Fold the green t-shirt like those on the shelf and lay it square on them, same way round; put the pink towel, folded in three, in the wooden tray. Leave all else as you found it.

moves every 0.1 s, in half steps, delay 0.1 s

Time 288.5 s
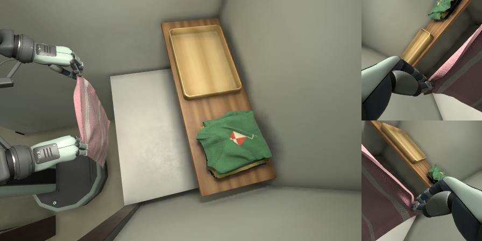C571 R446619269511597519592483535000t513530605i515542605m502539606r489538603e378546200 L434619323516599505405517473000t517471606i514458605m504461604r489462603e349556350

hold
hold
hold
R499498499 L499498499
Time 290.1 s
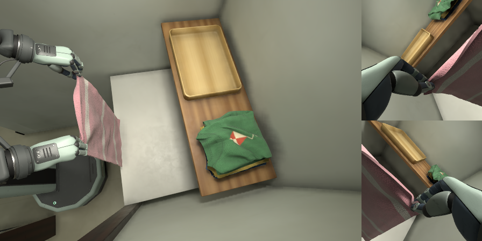C571 R446619269511597519592483535000t513530605i515542605m502539606r489538603e378546200 L434619322516599505405517473000t517471606i514458605m504461604r489462603e349556350

hold
hold
hold
hold
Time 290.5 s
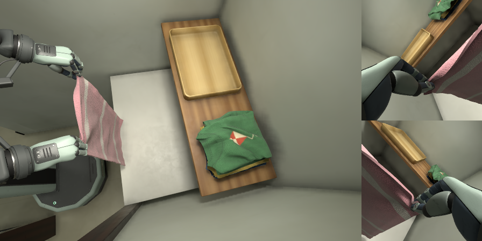C571 R446619269511597519592483535000t513530605i515542605m502539606r489538603e378546200 L434619322516599505405517473000t517471606i514458605m504461604r489462603e349556350

hold
hold
hold
hold
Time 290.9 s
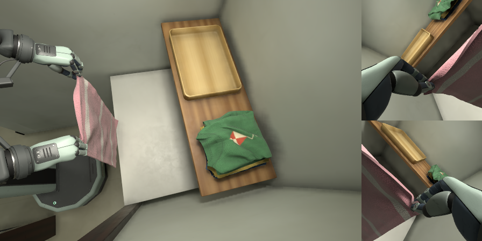C571 R446619269511597519592483535000t513530605i515542605m502539606r489538603e378546200 L434619322516599505405517473000t517471606i514458605m504461604r489462603e349556350

hold
hold
hold
hold
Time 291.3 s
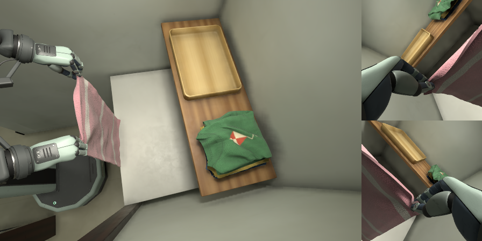C571 R446619269511597519592483535000t513530605i515542605m502539606r489538603e378546200 L434619322516599505405517473000t517471606i514458605m504461604r489462603e349556350

hold
hold
hold
hold
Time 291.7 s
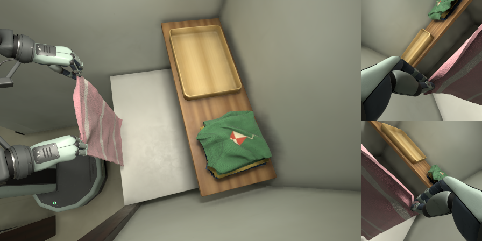C571 R446619269511597519592483535000t513530605i515542605m502539606r489538603e378546200 L434619322516599505405517473000t517471606i514458605m504461604r489462603e349556350

hold
hold
hold
hold
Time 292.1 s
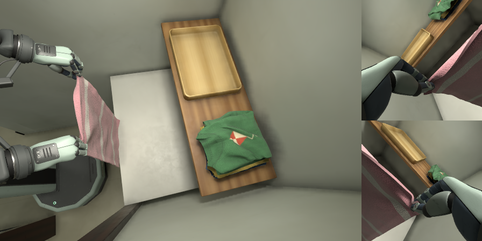C571 R446619269511597519592483535000t513530605i515542605m502539606r489538603e378546200 L434619322516599505405517473000t517471606i514458605m504461604r489462603e349556350

hold
hold
hold
hold
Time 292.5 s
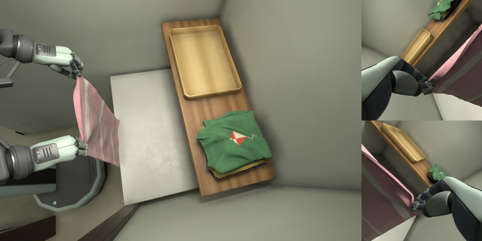C571 R446619269511597519592483535000t513530605i515542605m502539606r489538603e378546200 L434619322516599505405517473000t517471606i514458605m504461604r489462603e349556350

hold
hold
hold
hold
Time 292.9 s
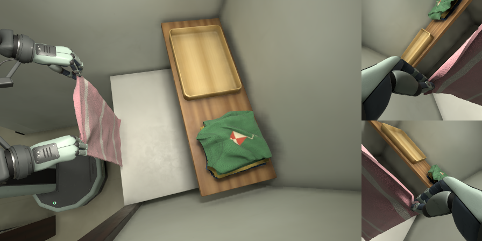C571 R446619269511597519592483535000t513530605i515542605m502539606r489538603e378546200 L434619322516599505405517473000t517471606i514458605m504461604r489462603e349556350

hold
hold
hold
hold
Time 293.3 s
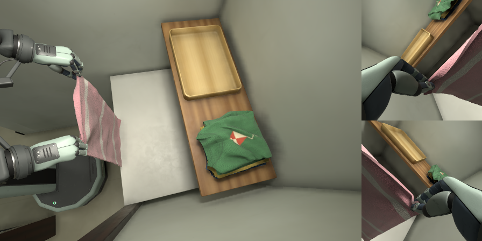C571 R446619269511597519592483535000t513530605i515542605m502539606r489538603e378546200 L434619322516599505405517473000t517471606i514458605m504461604r489462603e349556350

hold
hold
hold
hold
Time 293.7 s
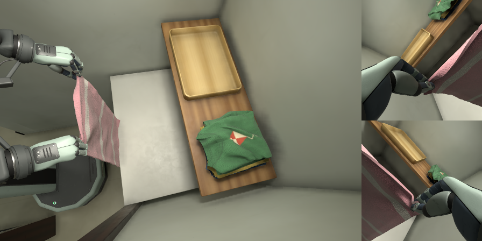C571 R446619269511597519592483535000t513530605i515542605m502539606r489538603e378546200 L434619322516599505405517473000t517471606i514458605m504461604r489462603e349556350

hold
hold
hold
hold
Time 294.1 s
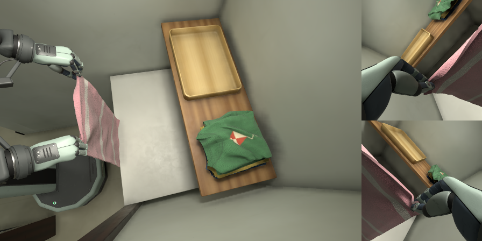C571 R446619269511597519592483535000t513530605i515542605m502539606r489538603e378546200 L434619322516599505405517473000t517471606i514458605m504461604r489462603e349556350

hold
hold
hold
hold
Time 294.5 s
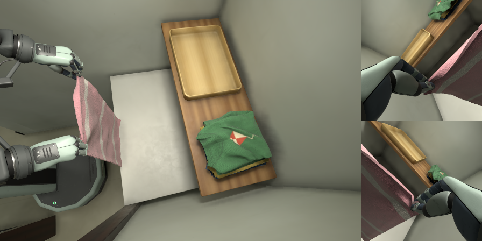C571 R446619269511597519592483535000t513530605i515542605m502539606r489538603e378546200 L434619322516599505405517473000t517471606i514458605m504461604r489462603e349556350

hold
hold
hold
hold
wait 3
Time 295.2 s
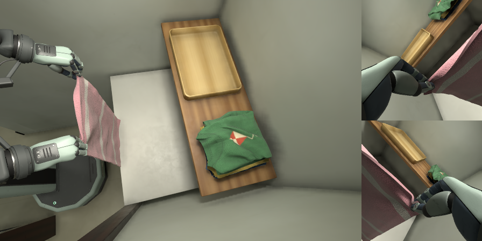C571 R446619269511597519592483535000t513530605i515542605m502539606r489538603e378546200 L434619322516599505405517473000t517471606i514458605m504461604r489462603e349556350

hold
hold
hold
hold
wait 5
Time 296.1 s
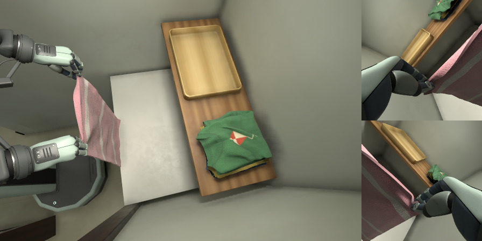C571 R446619269511597519592483535000t513530605i515542605m502539606r489538603e378546200 L434619322516599505405517473000t517471606i514458605m504461604r489462603e349556350

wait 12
R506500500 L504498501
R514500502 L514498502
R526500504 L526500504
R536502508 L536502508
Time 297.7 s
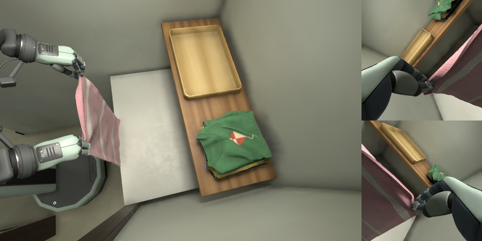C571 R448619269511597519592483535000t513530605i515542605m502538606r489538603e379546201 L436619323516599505405517473000t517471606i514458605m504461604r489462603e350556349

R543506509 L544502510500500497500
R547510510500500497500 L547506510501500496500
R546518512501502496500 L544516510501502496500
R543526509501504496500 L543526509501502496500
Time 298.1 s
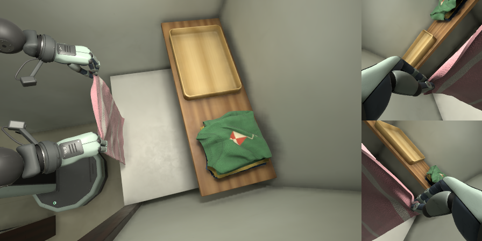C571 R460621272512597519592481534000t513530605i515542605m502538606r489538603e386550206 L448621325518598505405518474000t517471606i514458605m504461604r489462603e357559347

R539532508501504496500 L540532509501502496500
R536534508501504496500 L537534509503502494500
R536536508500504494500 L536536508
R537536506500504494500 L536536508501500496500
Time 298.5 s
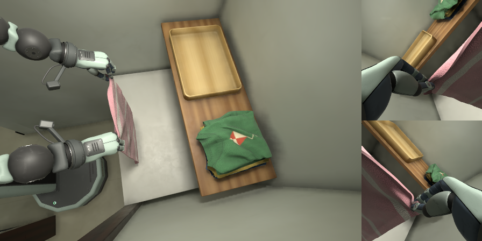C571 R469629274516597519593479531000t513530605i515542605m502539606r489538603e393556211 L457629328521598506406521475000t517471606i514458605m504461604r489462603e364564346

R537536506500506494500 L536538508500502494500
R536538508500506494500 L536538508500502494500
R533540508500504494500 L533538508501500496500
R532540507500504494500 L532538507503500494500
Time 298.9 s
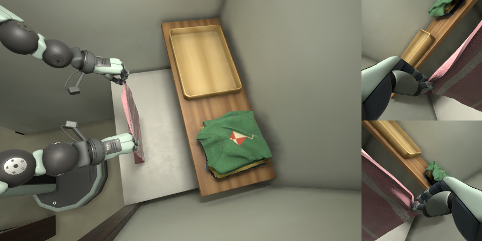C571 R477637276520596518593476528000t513530605i515542605m502539606r489538603e398561216 L464637329523597506406524476000t517471606i514458605m504461604r489462603e369569346

R529534504500504494500 L527536506
R521530503500504497500 L521530503501502496500
R514522502500504497500 L514522502
R507516501 L509516502500500497500
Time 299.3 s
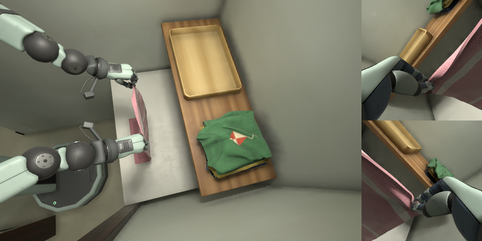C571 R483645277523596517593473525000t512530605i515542605m502539606r489538603e403568220 L471645331526596507407527477000t517471606i514458605m504461604r489462603e374575344

R503506500
hold
R497498497
hold
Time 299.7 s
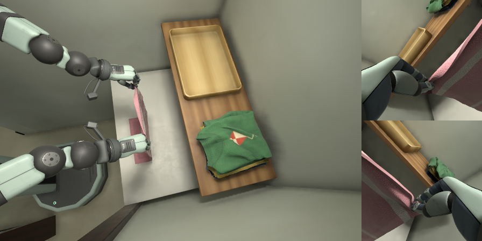C571 R484646278524596517593473525000t512530605i515542605m502539606r489538603e404570222 L472646331527596507407528477000t517471606i514458605m504461604r489462603e376576344

hold
hold
R498498496
hold
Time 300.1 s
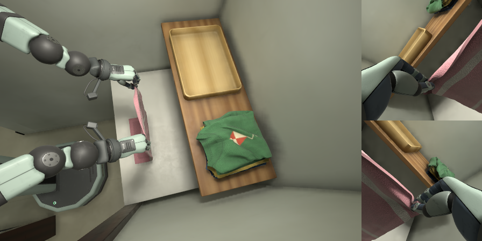C571 R484646278524596517593473525000t512530605i515542605m502539606r489538603e404570222 L472646331527596507407528477000t517471606i514458605m504461604r489462603e376576344

hold
hold
hold
hold
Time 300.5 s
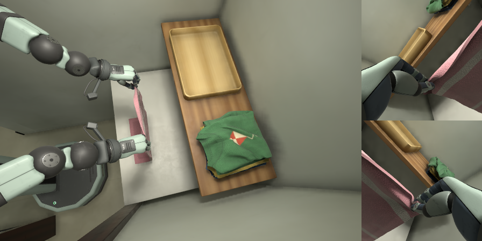C571 R484646277524596517593473525000t512530605i515542605m502539606r489538603e404570221 L472646331527596507407528477000t517471606i514458605m504461604r489462603e376576344

hold
hold
hold
hold
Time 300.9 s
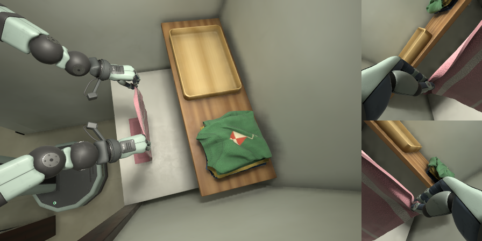C571 R484646277524596517593473525000t513530605i515542605m502539606r489538603e404570221 L472646331527596507407528477000t517471606i514458605m504461604r489462603e376576344

hold
hold
hold
hold
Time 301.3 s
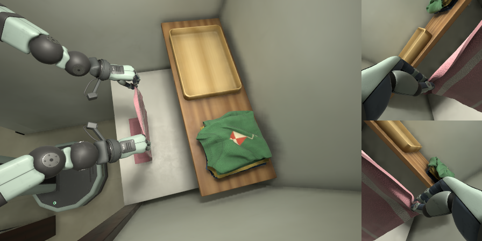C571 R484646277524596517593473525000t513530605i515542605m502539606r489538603e404570221 L472646331527596507407528477000t517471606i514458605m504461604r489462603e376576344

hold
hold
R501504499500500497500 L503504500
R507510498 L507510501501500499500e513520501
R513516501500502497500 L513518501501500496500
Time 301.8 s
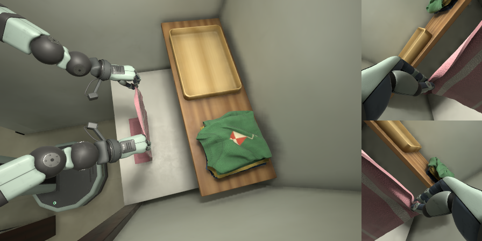C571 R485647277525595517593472525000t513530605i515542605m502539606r489538603e404571222 L473647331527596507407528477000t517471606i514458605m504461604r489462603e376577344

R519522503501502496500 L517522502501498496500
R523528502503502494500 L521528503503498494500
R526532501501502493500 L526532504503500494500
R527534503501502493500 L527534503501500493500
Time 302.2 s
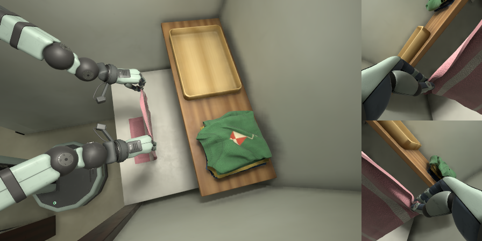C571 R490653278528594517592468523000t512530605i515542605m502539606r489538603e408578225 L478654332531595508408532477000t517471606i514458605m504461604r489462603e380584343

R526532504501502493500 L526532504501498493500
R521528503503502494500 L521528503503498494500
R518524500503502494500 L519524503503500494500
R514516499 L513516501
